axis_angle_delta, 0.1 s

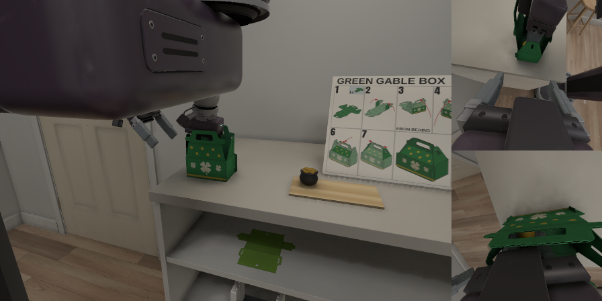R 431 0 52, 11 15 -98, -2 -99 -16, 34. L 430 128 99, -1 -67 -74, -100 1 1, 94. Base. Camera -196 -304 290, 89 33 -30, 34 -94 -2

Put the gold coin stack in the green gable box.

right position: 0.0 0.0 -0.7; rotation: 0.38 -0.92 0.01 0.3; gripper: 3.1
base: 0.0 0.0 0.0
